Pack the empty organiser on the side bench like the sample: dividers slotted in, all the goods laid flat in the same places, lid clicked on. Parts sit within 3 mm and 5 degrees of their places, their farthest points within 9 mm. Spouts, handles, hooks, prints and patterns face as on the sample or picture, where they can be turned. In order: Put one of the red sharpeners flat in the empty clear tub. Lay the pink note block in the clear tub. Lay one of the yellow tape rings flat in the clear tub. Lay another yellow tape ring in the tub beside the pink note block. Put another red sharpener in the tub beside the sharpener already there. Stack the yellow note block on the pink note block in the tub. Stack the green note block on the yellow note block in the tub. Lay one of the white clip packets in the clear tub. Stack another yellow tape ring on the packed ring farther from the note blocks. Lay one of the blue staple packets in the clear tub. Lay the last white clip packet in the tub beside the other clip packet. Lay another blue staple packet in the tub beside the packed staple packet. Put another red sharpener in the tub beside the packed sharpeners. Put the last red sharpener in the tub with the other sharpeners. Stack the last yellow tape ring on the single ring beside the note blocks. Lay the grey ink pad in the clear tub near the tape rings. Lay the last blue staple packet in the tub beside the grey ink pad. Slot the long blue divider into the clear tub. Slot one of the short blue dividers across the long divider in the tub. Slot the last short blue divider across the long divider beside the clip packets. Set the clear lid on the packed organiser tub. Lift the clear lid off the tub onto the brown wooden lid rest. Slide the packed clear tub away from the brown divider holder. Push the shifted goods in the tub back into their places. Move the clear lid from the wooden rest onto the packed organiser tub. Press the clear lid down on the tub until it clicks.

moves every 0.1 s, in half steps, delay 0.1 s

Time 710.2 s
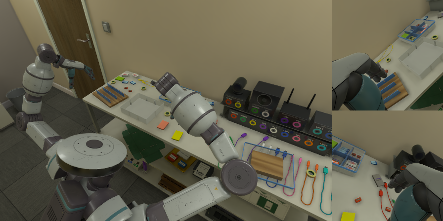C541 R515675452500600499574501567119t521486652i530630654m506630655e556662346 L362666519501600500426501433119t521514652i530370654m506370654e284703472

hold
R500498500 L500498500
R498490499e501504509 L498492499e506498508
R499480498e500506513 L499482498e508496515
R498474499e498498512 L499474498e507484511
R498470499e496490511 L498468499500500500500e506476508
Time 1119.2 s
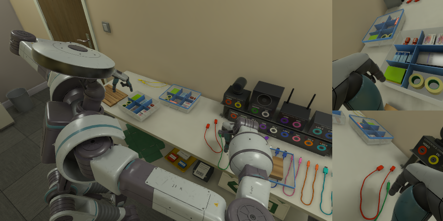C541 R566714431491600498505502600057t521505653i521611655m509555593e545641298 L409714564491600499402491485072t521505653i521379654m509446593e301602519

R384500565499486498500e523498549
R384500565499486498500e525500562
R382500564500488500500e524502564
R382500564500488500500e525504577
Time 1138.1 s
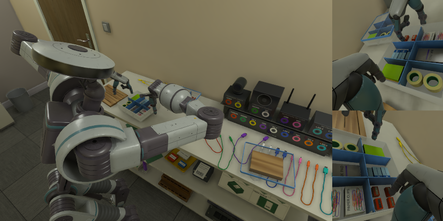C541 R468728524501600495479505598057t521505653i521611655m509555593e541657409 L409719563493600501401494485072t521505653i521379655m509446593e301603520

Li501503500
R499502502
R497502503
R495502503
R494504505
R494504505
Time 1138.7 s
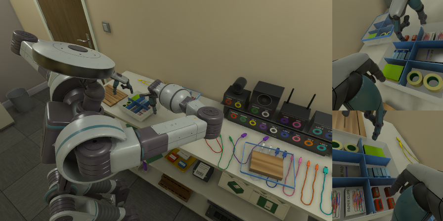C541 R468728524501600495479505598057t521505653i521611655m509555593e541657410 L409719563493600501401493485072t521505653i521379654m509446593e301603520

Li501503501
R498502501
R499500502
R499494502i501499500
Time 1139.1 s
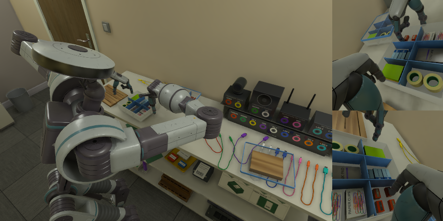C541 R467728524501600495479505598057t521505653i521611654m509555593e541657410 L409719563493600501401493485072t521505653i521379654m509446593e301603520

R502480501 Li501503501
R500466500
R499456502
R499452504498498499500i499501500 Li501503501
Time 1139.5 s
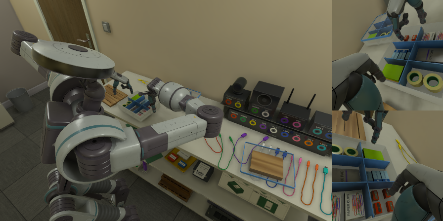C541 R467724524501600495479505598057t521505653i522610654m509555593e541655410 L409719563493600501401494485072t521505653i521379654m509446593e301603520

R496456511498496499500
R492466520496492499500
R481484534494488500500e476502539 Li501503501
R475494547494484500500e464524548
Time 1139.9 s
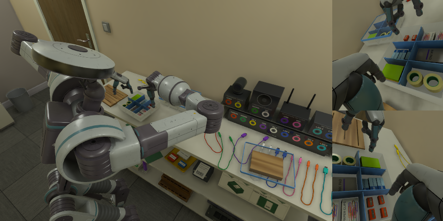C541 R466715526502600493476507597057t521505653i521611654m509555593e540650413 L409719563493600501401493485072t521505653i521379655m509446593e301603520

R475502547494484498500e464520548
R479502540494486498500
R485502529496490499500
R492502519498494499500
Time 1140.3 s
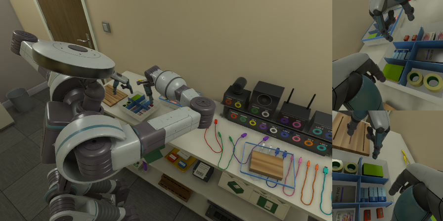C541 R461714535503599489465512593057t521505653i521611654m509555593e533653423 L409719563493600501401494485072t521505653i522379655m509446593e301603520

R498502508
R499500502500498500500
hold
hold
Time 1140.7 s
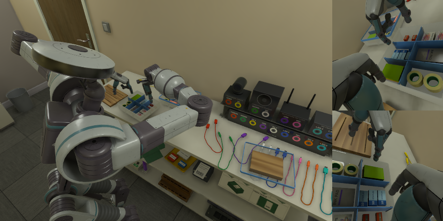C541 R460714537504599488462513592057t521505653i521611654m509555593e531653425 L409719563493600501401494485072t521505653i521380655m509446593e301603520

R499506502
R499510502500502500500
R498518501
R498524499499504498500
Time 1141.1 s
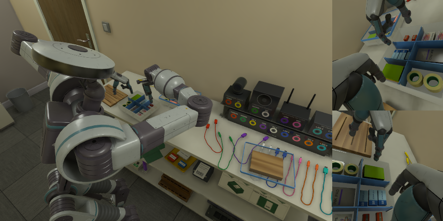C541 R460715537504599488463513592057t521505653i521611654m509555593e531653425 L409719563493600501401494485072t521505653i521380655m509446593e301603520

R498534499499504498500e492534500
R496538499498504499500e489556496
R496540499498504499500e490548497 Li501502500
R498534501498504499500
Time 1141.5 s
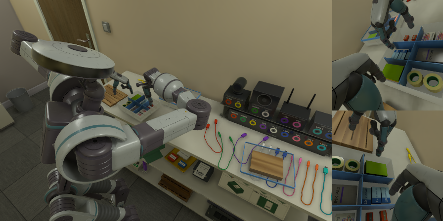C541 R459721537504599487465514593057t521505653i521611654m509555593e530660425 L409719563493600501401494485072t521505653i521379655m509446593e301603520

R499524502
R500516500
R500508500
R500506500
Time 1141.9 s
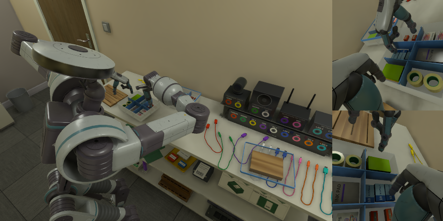C541 R459727537504599486467515593057t521505653i521611654m509555593e529664425 L409719563493600501401494485072t521505653i522379654m509446593e301603520

hold
Li500503501
R501502502
Ri501499500
hold
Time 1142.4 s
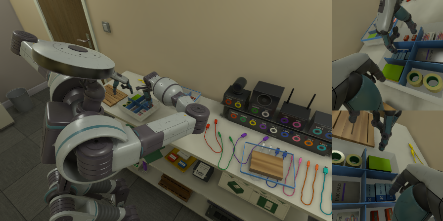C541 R459727537504599486467515593057t521505653i521611654m509555593e529665425 L409719563493600501401493485072t521505653i521379655m509446593e301603520

R499502502 Li501503501
R498504501
R497504503
R497502503500500500500
R498500501
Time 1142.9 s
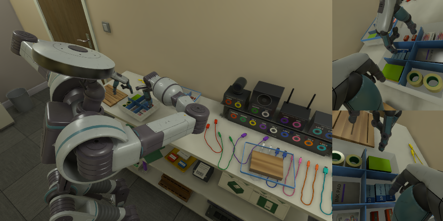C541 R458727537504599486467514593057t521505653i522610654m509555593e528665425 L409719563493600501401493485072t521505653i521379655m509446593e301603520

R500496500
R501484502
R501472502i500501500 Li501503500
R499460502
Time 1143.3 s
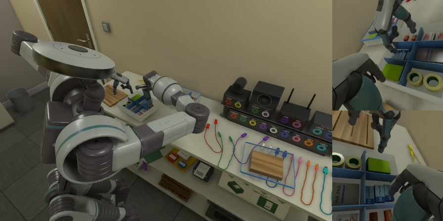C541 R458725537504599486467514593057t521505653i522610654m509555593e528664425 L409719563493600500401494485072t521505653i521380655m509446593e301603520

R500456500
R496458499498504499500e503470505
R492466493496510499500e503470505
R481480488496518499500 Li501503501
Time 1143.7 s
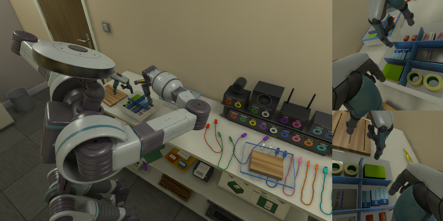C541 R458716536505599485469515594057t521505653i522611654m509555593e529659426 L409719563493600500401493485072t521505653i521379654m509446593e301603520

R474496482494526498500
R474500482492526498500
R480500483492524500500
R485502489494516500500
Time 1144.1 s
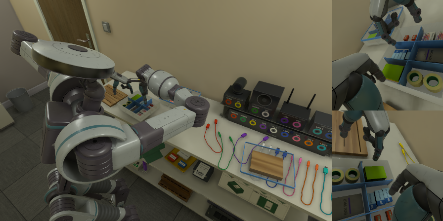C541 R453714532503598481486520597057t521505653i522611654m509555593e528657428 L409719563493600501401493485072t521505653i521379654m509446593e301603520

R492502493498510499500
hold
hold
Li501504501
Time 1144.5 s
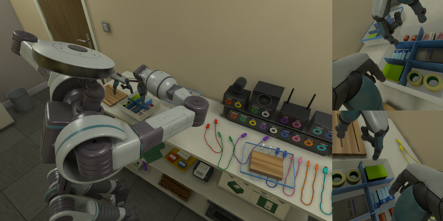C541 R451714531501598479493521598057t521505653i522611654m509555593e528657429 L409719563493600501401493485072t521505653i521379654m509446593e301603520

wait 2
R499504502
R499510502
R499516502
R502524501 Li501503502
R502532501e498510499
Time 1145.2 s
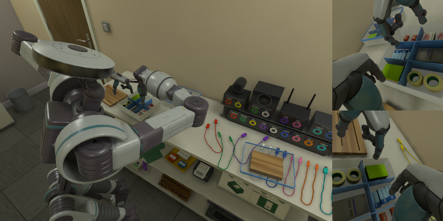C541 R451716531501598479493521597057t521505653i522611654m509555593e527657429 L409719563493600501401494485072t521505653i521379654m509446593e301603520

R501536502e496514501
R501534502e493536496
R500532500e490556493 Li500501500
R500524500e492542493 Li500500499
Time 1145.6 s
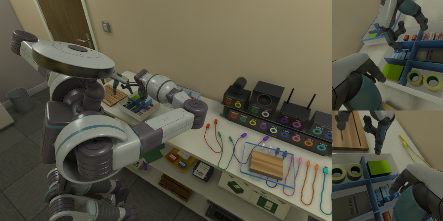C541 R451723531501598479493521597057t521505653i522611654m509555593e527662428 L409719563493600500401493485071t521505653i522380656m509446593e301603520

R500514500e494518498 Li500498499
R501506502 Li501496498
R499506502 Li501495497
R499504502 Li501494496
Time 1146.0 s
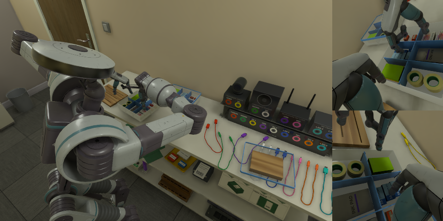C541 R451726531501598479493521598057t521505653i522611654m509555593e526668427 L409719564493600500401493485070t521505653i521382656m509446593e302603520

hold
R500502500
R500502500498500499500 Li501500500
Ri499500500
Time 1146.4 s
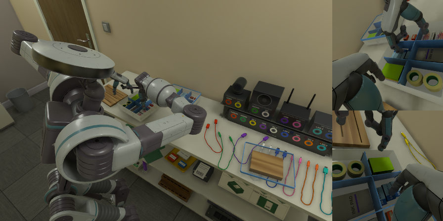C541 R451726531501598479493521598057t521505653i522611654m509555593e525668427 L409719563493600500401493485073t521505653i521377652m509446593e302603520

Li501501501
Li501502502
hold
R499504502i500499501 Li501503502
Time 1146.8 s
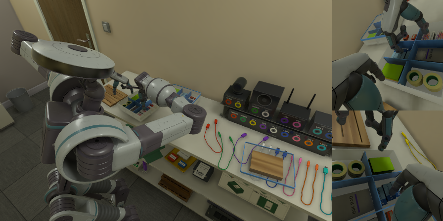C541 R451726531502598479493521597057t521505653i521611654m509555593e525668427 L409719563493600500401493485073t521505653i521377653m509446593e302603520

R497504503
R497504503
R497502503i501500500 Li502503501
R499498502
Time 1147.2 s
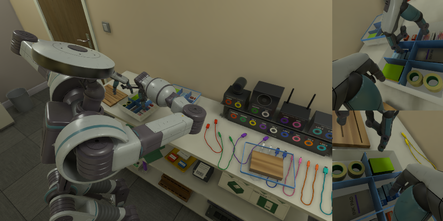C541 R451726531502598479493521598056t521505653i521610655m509555593e525668428 L409719563493600501401493485072t521505653i521378654m509446593e302603520

R499482502
R499466502 Li501503501
R500454500i500501500
R499450498
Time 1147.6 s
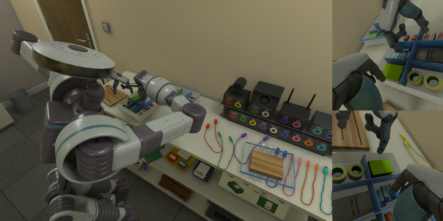C541 R450722531502598479493521597057t521505653i521610655m509555593e525666428 L409719564493600501401493485072t521505653i522379654m509446593e301603520

R494462486 Li501503501
R486478471
R485492468e512494489 Li501504501
R487498475e509496492
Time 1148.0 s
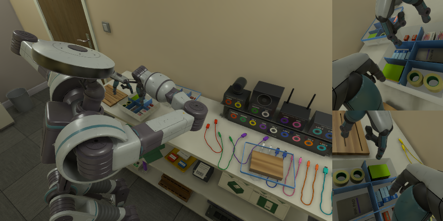C541 R449714528502598479493521597057t521505653i521611655m509555593e527663428 L409719564493600501401494485072t521505653i521379654m509446593e301603520

R491502487e503498497
hold
hold
Li501504501
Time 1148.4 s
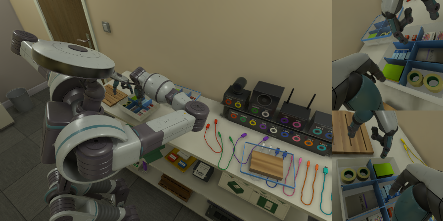C541 R447714524502598479493521597057t521505653i521611655m509555593e528662427 L409719564493600501401493485072t521505653i521379655m509446593e301603520

hold
R502502501
R502506501
R499516502
R499522502
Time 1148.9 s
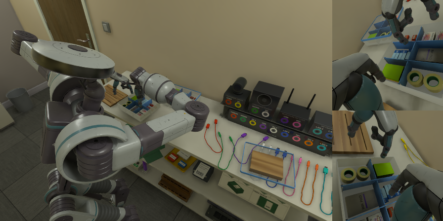C541 R447715524502598478493522597057t521505653i521611655m509555593e528663427 L409719563493600501401494485072t521505653i521379655m509446593e301603520

R499530502
R500536500 Li501504502
R500536500
R502532501
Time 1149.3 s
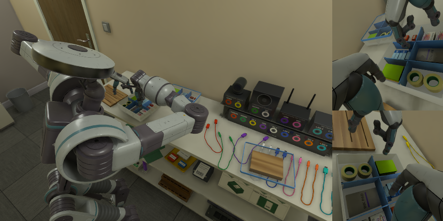C541 R447721524502598478493522597057t521505653i521611655m509555593e527666426 L409719563493600501401494485072t521505653i521379655m509446593e301603520

R501524502
R499516502 Li501501500
R500510500 Li501500499
R500506500 Li501498499
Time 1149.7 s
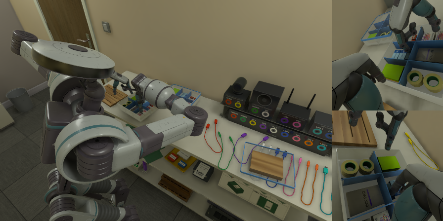C541 R447726524502598478493522597057t521505653i521611655m509555593e526669425 L409719564493600500401493485071t521505653i521381656m509446593e301603520

Li501496498
Ri500500499 Li501495497
hold
Li501495496
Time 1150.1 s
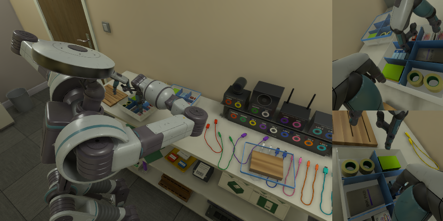C541 R447726524502598479493521597057t521505653i521611655m509555593e527669425 L409719564493600500401493485072t521505653i521380656m509446593e302603520

Li501498497
R501504502 Li501500499
R502506501 Li501501501
Li501502502
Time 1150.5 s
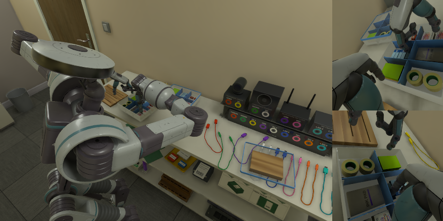C541 R447726524502598479493521597057t521505653i521610654m509555593e526670425 L409719563493600500401493485073t521505653i521376651m509446593e302603520

Li501503502
Ri500501501 Li501503502
Li501503502
Li501504502
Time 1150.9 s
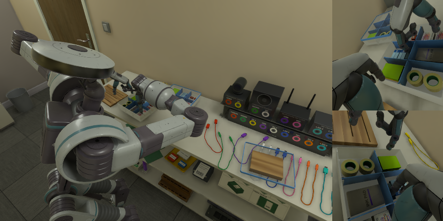C541 R447726524501598479493521598057t521505653i521610655m509555593e527670425 L409719563493600501401493485073t521505653i521377653m509446593e302603520

R499506502
Li501504502
R499506504
R497506503
R496506505i500503499
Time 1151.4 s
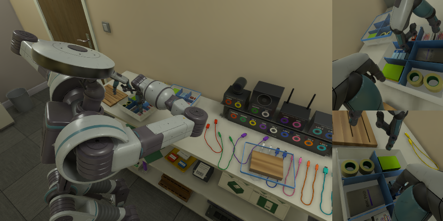C541 R447726524501598479493521598056t521505653i521609655m509555593e526670425 L409719563493600501401493485072t521505653i521379655m509446593e302603520

R496504505 Li502504501
R496504505
R494504505
Re498492508 Li501504500
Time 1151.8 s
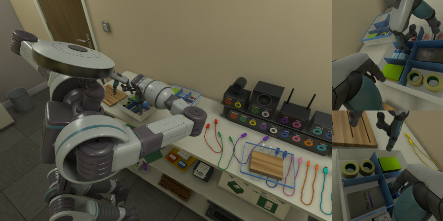C541 R446726525502598479493521598057t521505653i521611654m509555593e526670426 L409719563493600501401493485072t521505653i521379655m509446593e302603520

R497504503
R499500502
R499496502
R499482502
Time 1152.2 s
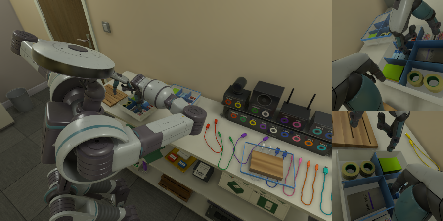C541 R445726525502598479493521597057t521505653i521612654m509555593e526669427 L409719563493600501401493485072t521505653i521379654m509446593e302603520

R499466502i500499501
R499454502
R498450499500500500500i500499500
R490460486504502501500
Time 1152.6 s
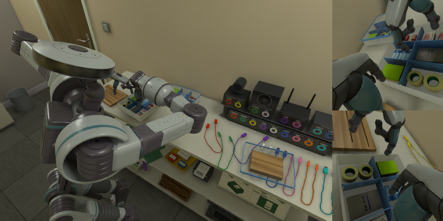C541 R445720525502598479493521597057t521505653i521612655m509555593e526666428 L409719564493600501401493485072t521505653i521379654m509446593e301603520

R480480469508504500500 Li501505502
R474492456510506501500e515504479
R469498451512506502500e515508478
R470502453510506501500 Li501505501
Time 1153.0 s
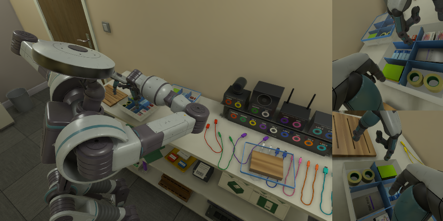C541 R442714520501599484495516599057t521505653i521611654m509555593e528665425 L409719563493600501401494485072t521505653i521379655m509446593e301603520

R473504460508504500500
R482500471506504500500 Li501505501
R489500482504502499500
R494500492
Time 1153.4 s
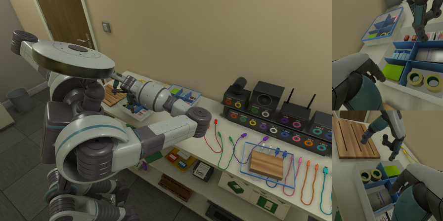C541 R436714511500600492499508600057t521505653i521611654m509555593e530668422 L409719563493600501401494485072t521505653i521379655m509446593e301603520

R498502499500500500500
hold
hold
R499504502
R499510502
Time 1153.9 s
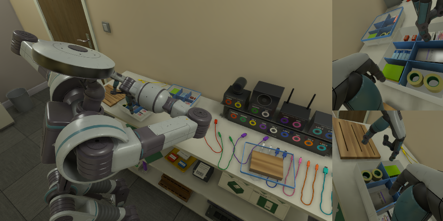C541 R435714510500600492499508600057t521505653i521611654m509555593e530668421 L409719563493600501401494485072t521505653i521379655m509446593e301603520

R500518500e497518495
R500526500e492536491
R500534500e488554486
R502538501e488548486
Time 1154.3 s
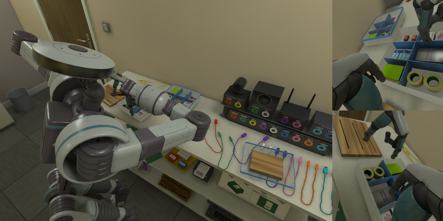C541 R435718510500600492499508600057t521505653i521611654m509555593e529672420 L409719563493600501401494485072t521505653i521379655m509446593e301603520

R502536501e491534489
R500532500e489540488
R500524500e485546487
R500516500e486538490
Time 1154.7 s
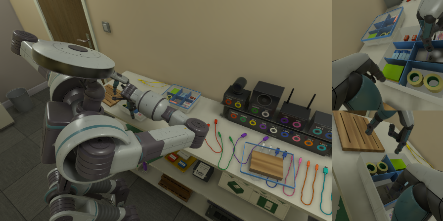C541 R435726510500600492499508600057t521505653i521611654m509555593e527682417 L409719563493600501401494485072t521505653i521379655m509446593e301603520

R501510502e492520493
hold
hold
R500502500 Li501506500
hold
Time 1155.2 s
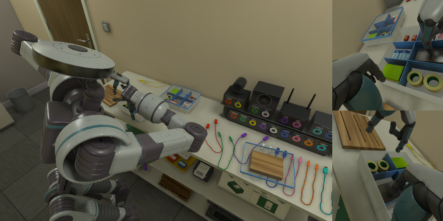C541 R436727510500600493499507600057t521505653i521611654m509555593e525687416 L409719563493600501401493485072t521505653i521379655m509446593e301603520

Ri500499500 Li501506501
hold
R499502502
R498502501
R497502503i500499501
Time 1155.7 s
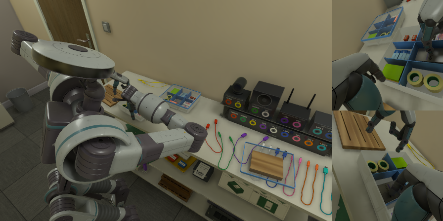C541 R436727510500600493499507600057t521505653i521611654m509555593e525687416 L409719563493600501401494485072t521505653i521379654m509446593e302603520

R495502503
R494504505
R494504505i501500500 Li501506502
R494504505
